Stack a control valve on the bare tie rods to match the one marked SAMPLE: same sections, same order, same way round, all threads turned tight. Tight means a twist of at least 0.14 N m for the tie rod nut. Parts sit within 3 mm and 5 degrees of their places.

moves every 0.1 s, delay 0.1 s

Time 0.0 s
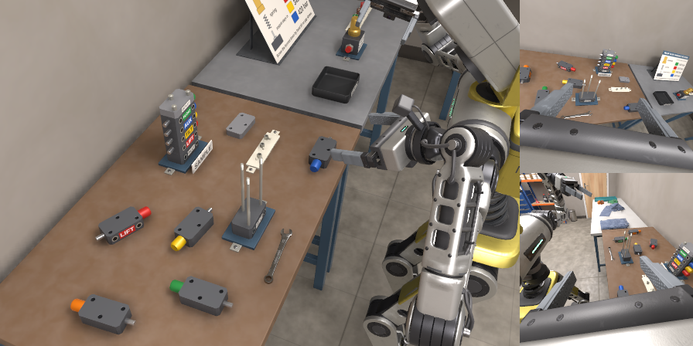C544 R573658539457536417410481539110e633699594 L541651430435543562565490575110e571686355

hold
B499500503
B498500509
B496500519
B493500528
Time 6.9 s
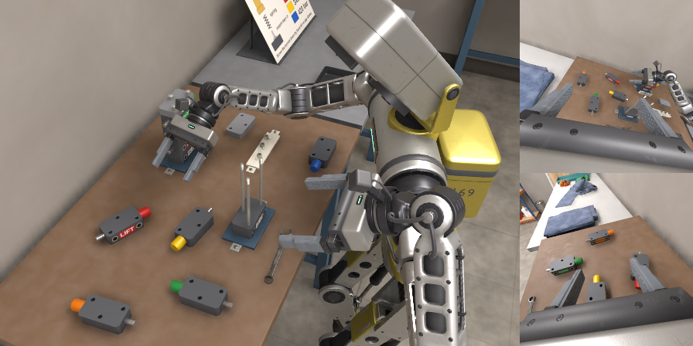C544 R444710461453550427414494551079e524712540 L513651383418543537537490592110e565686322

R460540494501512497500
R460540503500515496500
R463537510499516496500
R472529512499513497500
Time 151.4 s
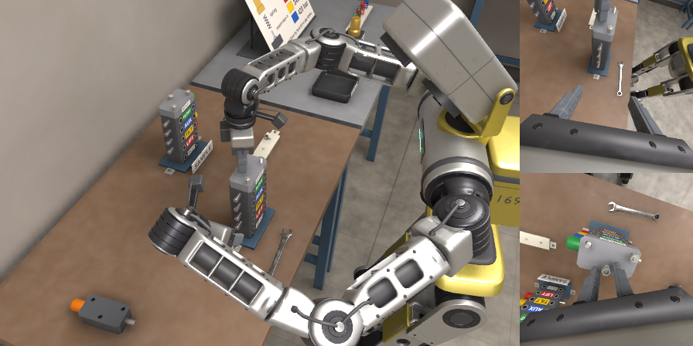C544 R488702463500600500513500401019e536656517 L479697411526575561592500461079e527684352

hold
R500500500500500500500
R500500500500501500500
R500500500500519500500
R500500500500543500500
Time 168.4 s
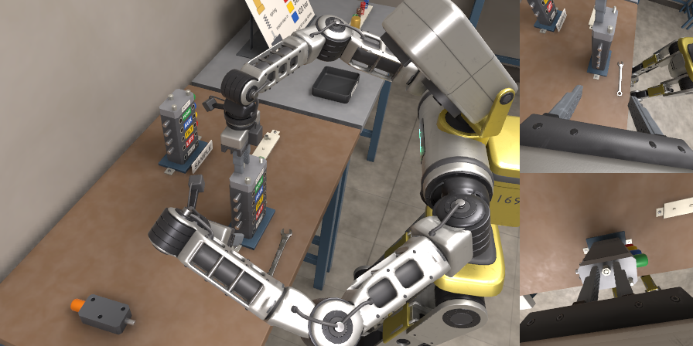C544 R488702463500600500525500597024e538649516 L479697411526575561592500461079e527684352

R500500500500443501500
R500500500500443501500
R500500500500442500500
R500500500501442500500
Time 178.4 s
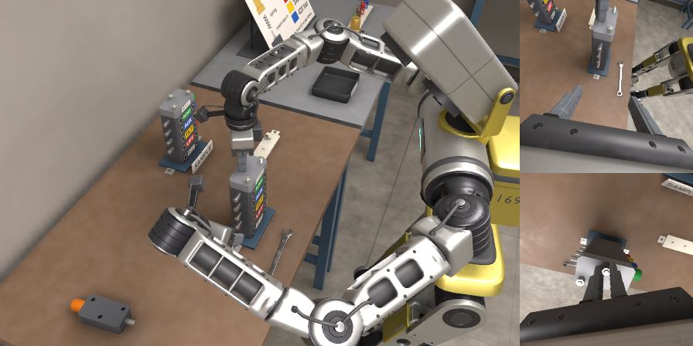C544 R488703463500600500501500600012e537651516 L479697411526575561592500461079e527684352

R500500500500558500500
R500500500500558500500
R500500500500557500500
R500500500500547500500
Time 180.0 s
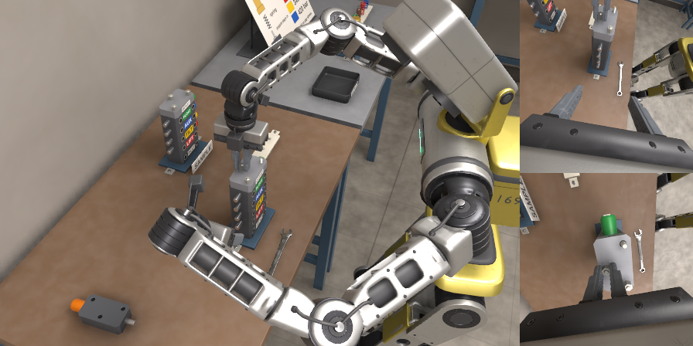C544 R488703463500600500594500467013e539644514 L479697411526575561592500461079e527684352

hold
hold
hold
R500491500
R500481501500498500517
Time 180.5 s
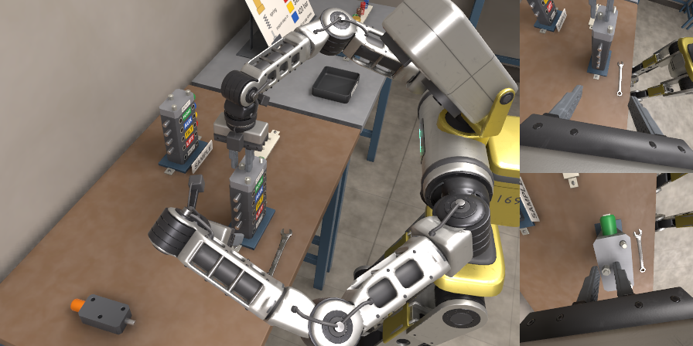C544 R488703463500600500594500466025e539644514 L479697411526575561592500461079e527684352

R503485516500491500500
R507497535500482500500
R508508549500475500500
R510516553500472500500
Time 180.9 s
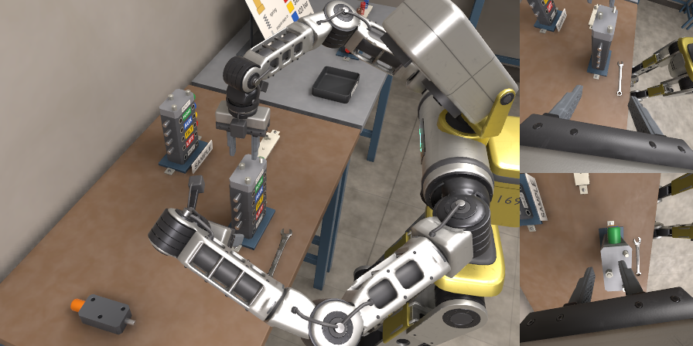C544 R490698471500600500598500480042e542641521 L479697410526575561592500461079e527684352

R510522554500472500500
R510525554500472500500
R510526553501472499500e519515538
R510527552501473499500e520513533
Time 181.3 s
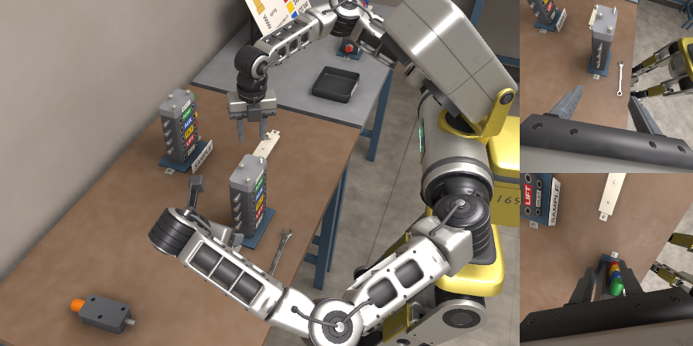C544 R494707495499600499597501523042e549647542 L479697411526575561592500461079e527684352

R509529551500473500500
R509531550500474500500
R509533550500474500500
R509533549500474500500
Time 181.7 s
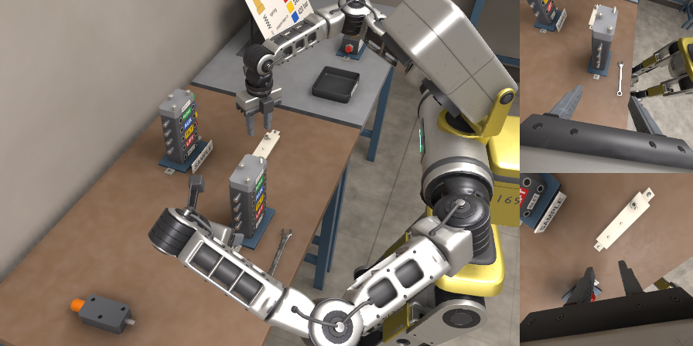C544 R498720518500600500580500560042e558654557 L479697411526575561592500461079e527684352

R508533547501475500500
R508533546501476500500
R507527537500481500500
R505519526500486501500
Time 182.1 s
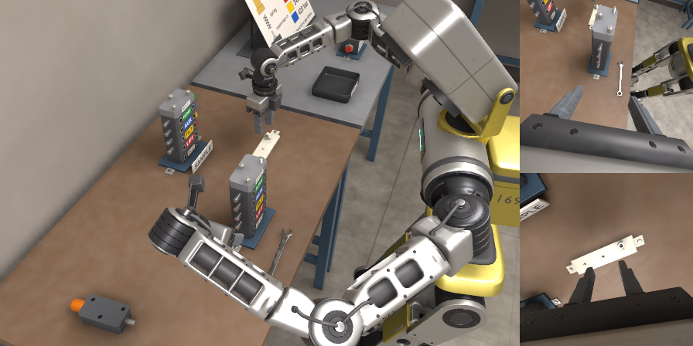C544 R501735539500600500551500586042e566663565 L479697411526575561592500461079e527684352

R502510514500492501500
hold
hold
R500499500501500500500
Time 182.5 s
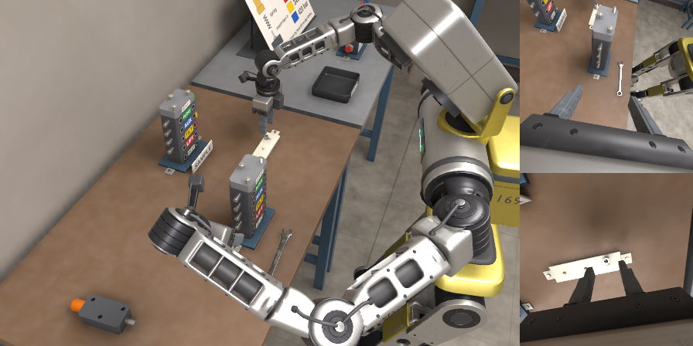C544 R503740546500600499539501592042e569666567 L479697411526575561592500461079e527684352

hold
R500502500500500500483
R499509500
R499514500
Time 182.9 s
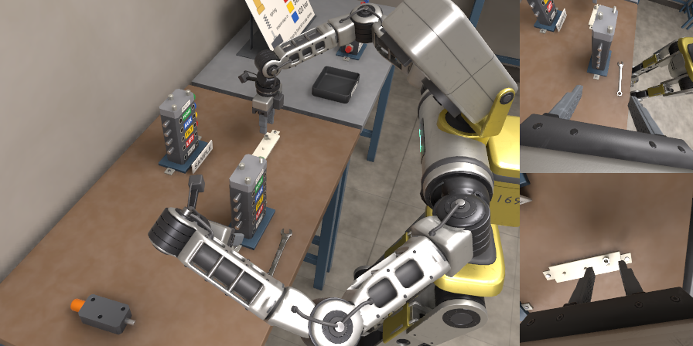C544 R503740546500600500539500592033e569666567 L479697411526575561592500461079e527684352

R500517500
R500517500e494504497
R500514500
R500510500
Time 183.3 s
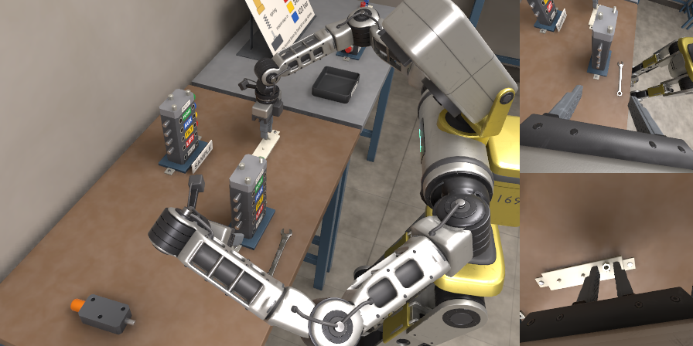C544 R503747547500600500539500592025e568668567 L479697411526575561592500461079e527684352

hold
hold
R500500499500500500475
hold
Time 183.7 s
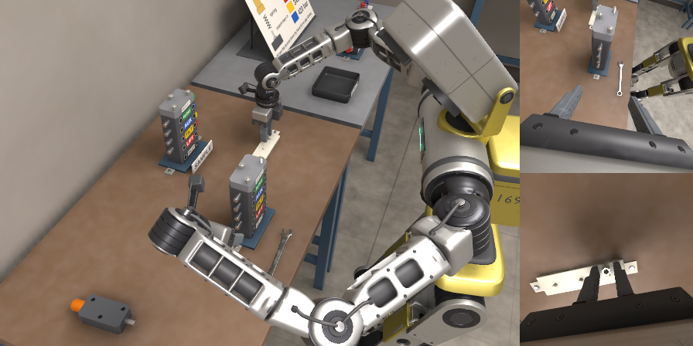C544 R503750547500600500539500592025e567669566 L479697411526575561592500461079e527684352

R500500500
hold
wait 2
R500489500
R500477498500497500500
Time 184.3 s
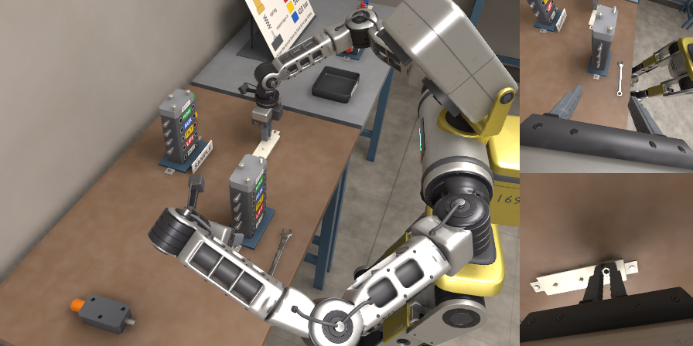C544 R503750546500600500539500592012e567669566 L479697411526575561592500461079e527684352

R499468488500484500500
R499465478500469500500
R498465471501459500500
R498467466500453499500
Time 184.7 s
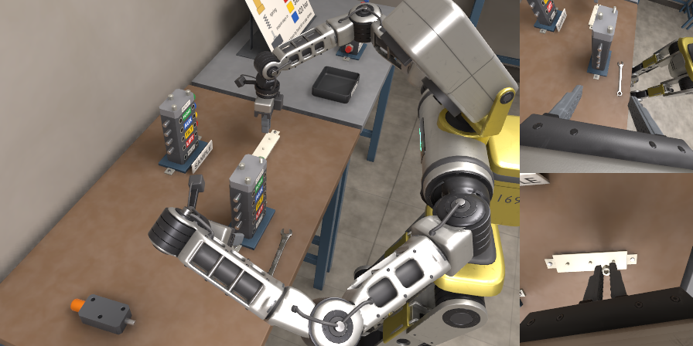C544 R502737541499600500515500599012e568664566 L479697411526575561592500461079e527684352

R499468465500451499500e489485490
R499468465500450500500e489484489
R498468466500450500500e488487488
R498468466500450500500e487489487
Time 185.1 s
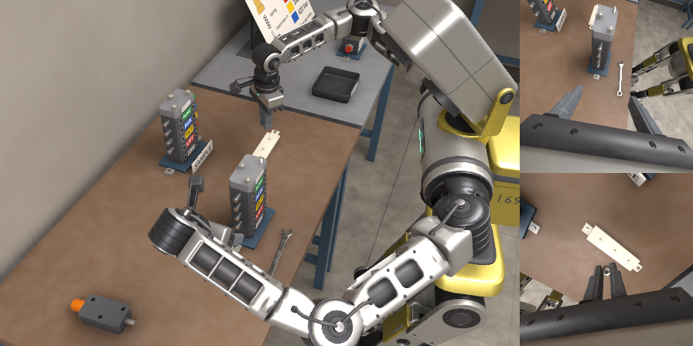C544 R502722526500600500444499583012e564658562 L479697411526575561592500461079e527684352

R499468466500451499500e487489486
R498469467500451499500e486487483
R498469467499450500500e486487482
R498470467500450500500
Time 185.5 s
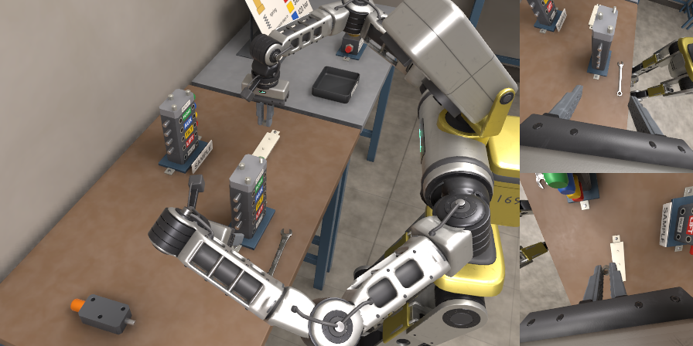C544 R501708511500600500402500521012e558652556 L480697411526575561592500461079e527684352

R498473468500450500500
R498478469500450499500
R498483470500451500500
R497487470500451500500
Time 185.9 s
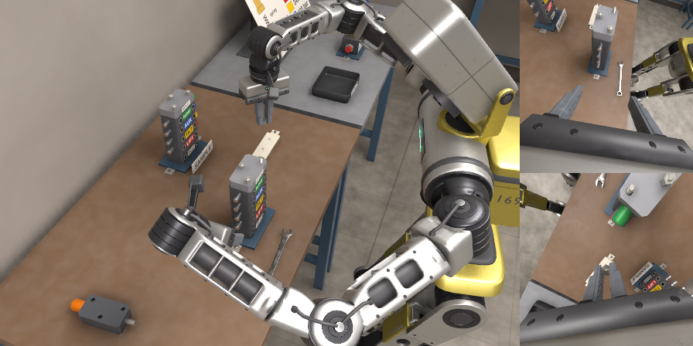C544 R500696497500600500415500447012e551648547 L479697411526575561592500461079e527684352

R497491471500450500500e487497479
R498495471500450500500e488498479
R498498472500450500500e488501479
R498500473500450500500
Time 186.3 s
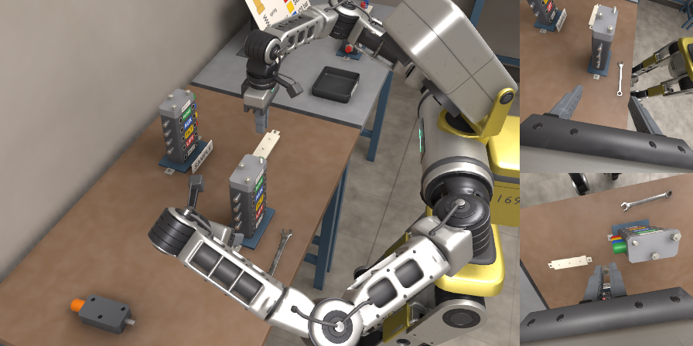C544 R499691483500600500476500403012e545648538 L479697411526575561592500461079e527684352

R497502473499451500500
R498504474499454500500
R498505480500463500500
R499503486500475501500
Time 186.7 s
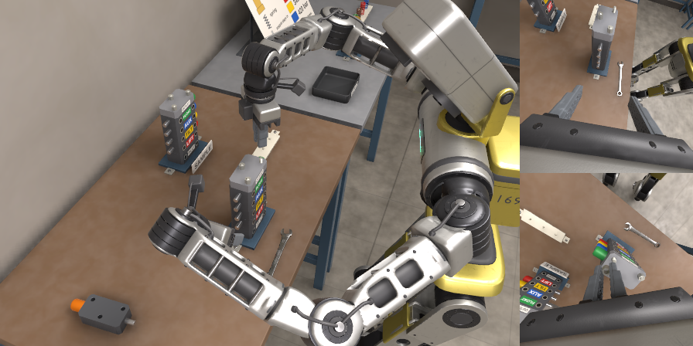C544 R499692471500600500548500412012e541650529 L479697411526575561592500461079e527684352

R500502493500487501500
R500500499500496500500
R500500500
hold
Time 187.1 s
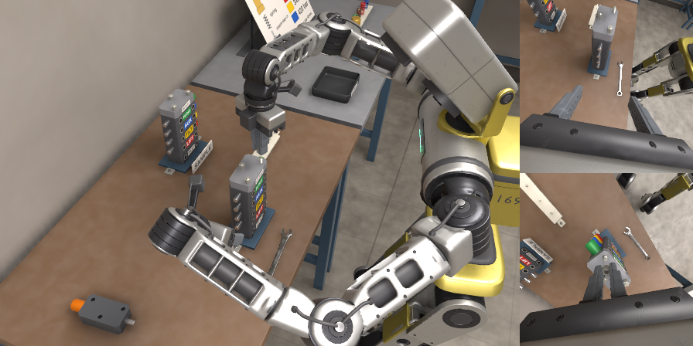C544 R498693468500600500568500426012e539651526 L480697411526575561592500461079e527684352

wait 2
R500501501
R501503502
R502504502
R502505502
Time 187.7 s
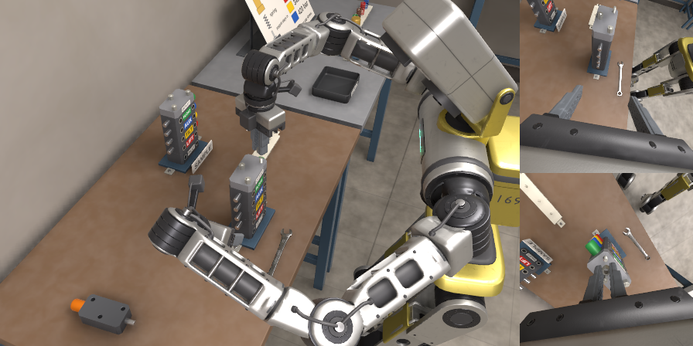C544 R499694468500600500568500426012e539651526 L479697411526575561592500461079e527684352

R502505502
R501505502
R501506501
R501506500
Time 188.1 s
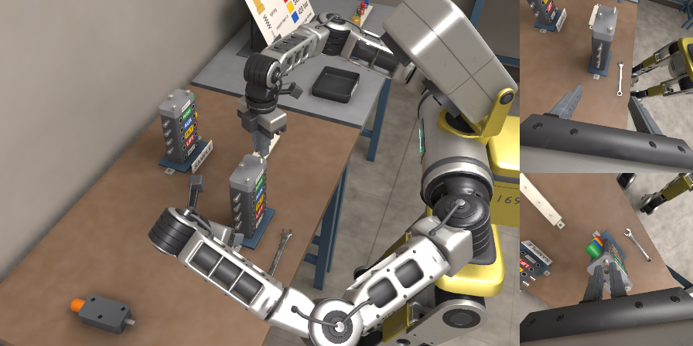C544 R499696469500600500567500426012e539652528 L479697411526575561592500461079e527684352

R500505500
R500505500
R500506500
R500506500
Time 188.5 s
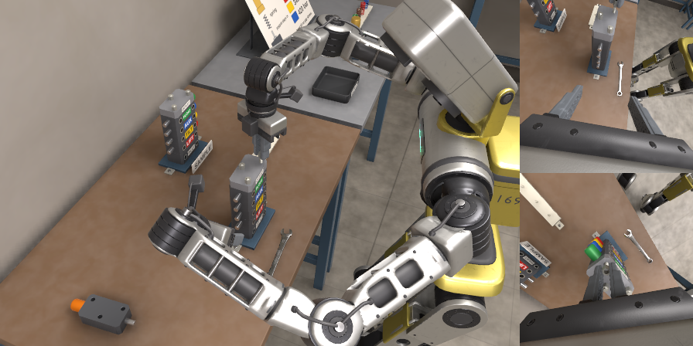C544 R499698469500600500567500426012e539654528 L479697411526575561592500461079e527684352

R500505500
R500505500
R500505500
hold
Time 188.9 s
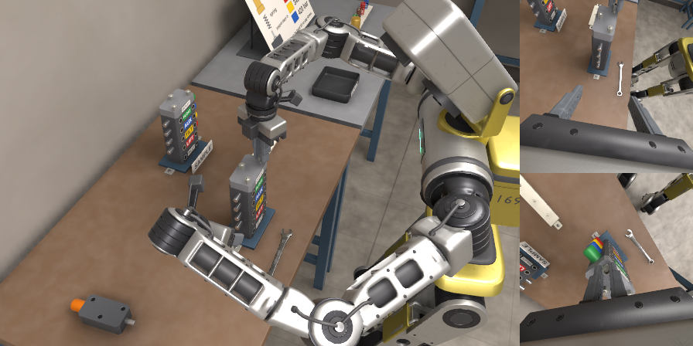C544 R499701469500600500567500426012e539655528 L479697411526575561592500461079e527684352

hold
R500503500500524500500
R501503500500548500500e501493499
R501503499500556500500
